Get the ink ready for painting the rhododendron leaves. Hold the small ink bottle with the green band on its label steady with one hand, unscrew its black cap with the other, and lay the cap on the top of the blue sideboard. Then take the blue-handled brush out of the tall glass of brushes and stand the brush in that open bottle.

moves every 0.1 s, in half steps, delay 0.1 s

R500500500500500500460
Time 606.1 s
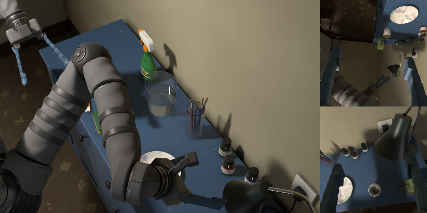C551 R522732386563567539548505412124e454684440 L409742484545563437584493553124e326762545

R505504513500500500460 L506504500503502499500
R513508531501502498460 L513510501507504499500
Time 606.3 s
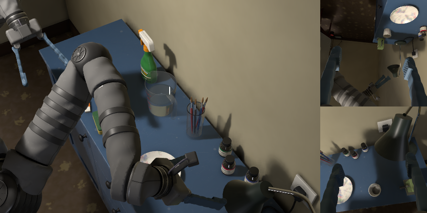C551 R523732386563567539548505412124e454685440 L409742484545563437585493553124e326762545

R526516561502502494500 L525518502514510497500
R540522591501504492460 L536526502521514496500
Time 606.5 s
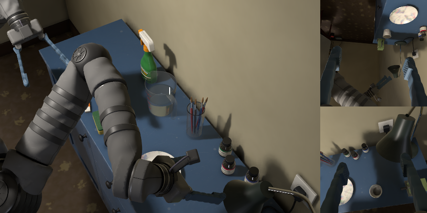C551 R524733390564566538547505412084e453689444 L411743484544565438586490551124e328761545

R549528610502504490473 L550534504528518495500
R555530623502506490500 L560542506535522495500
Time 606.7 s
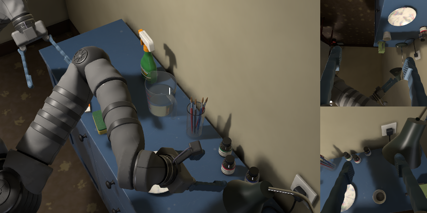C551 R528735399567565537546504411084e451700451 L414746484542569441588486545124e331758546

R550532619505506489500e469690559 L563544505536524496500
R545534610505504489500e479714535 L559542503534524497500
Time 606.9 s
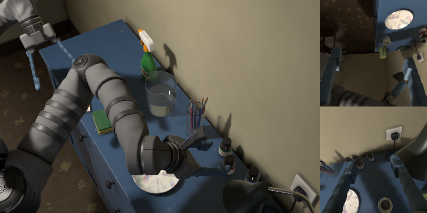C551 R533738410569563536545503410057e447715457 L420750484538575445591480536124e336754546

R537536598504502491500e490716509 L553538503529522497500
R525528569503500493500e502678486 L538526503520516498500
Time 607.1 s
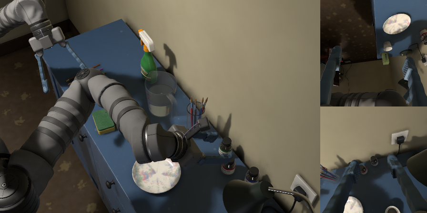C551 R537741418571561536543503410057e446734458 L425753485535579450593477528124e341751546

R512516538e517634470
Re532604459 L506504502
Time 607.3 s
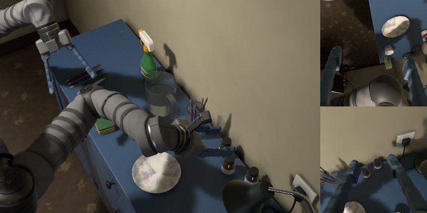C551 R538743423572560536543502410057e447747456 L427755485533581452594475523124e343749546

Re540590452
Re542584446
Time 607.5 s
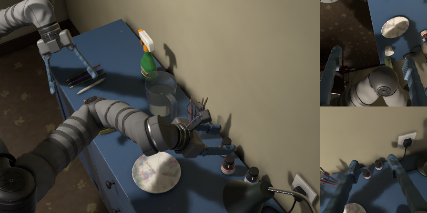C551 R538743423572559536543502410057e450755452 L427755485533581452594475523124e343749546

R505506509501500498500e534592440 L506504500504502500460
R515530541502502494500e508624430 L528520501515512500460
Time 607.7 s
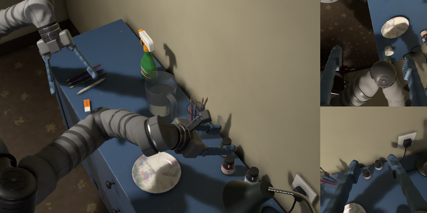C551 R538743423572559536543502410057e453762448 L427755485533581453594475523124e343749546

R524560577503504493500e471646429 L551536502526524500460
R526588598505504489500e442654426 L568546505532532501500
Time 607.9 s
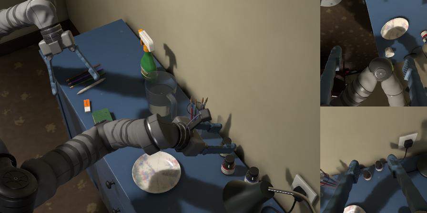C551 R540747429574558535542501409057e452774441 L431758485531584456595474516124e347746545

R522602598505504487500e425642425 L571548506535534499500
R514612586506504485500e417632418 L571548506536534502460
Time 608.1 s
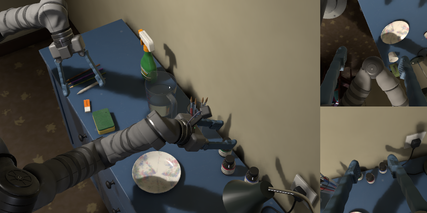C551 R542756437576555534540501409057e447787435 L437762486526589462596473503084e354742544

R507620577505504487500e415620412 L571550506536536502464
R500624567505504487500e419608403 L571550506533536503500
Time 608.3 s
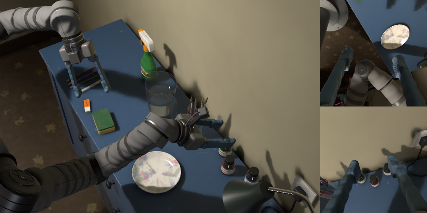C551 R543766444579552533539500408057e440797428 L444766486521593469596475489075e361738541

R497628564507504488500e420590406 L571550506533538505500
R496628561507504488500e423576409 L571548506532538507500
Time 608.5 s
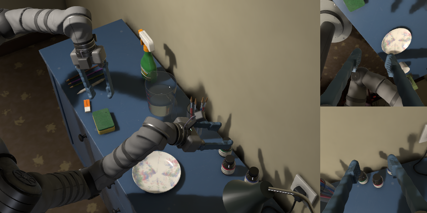C551 R542777450581549533537500407057e433806420 L450771487516596475595478476048e368734538

R497630559505504487500e429558422 L571548506531538509500
R495630559505504487500e439546429 L569546505529536508500
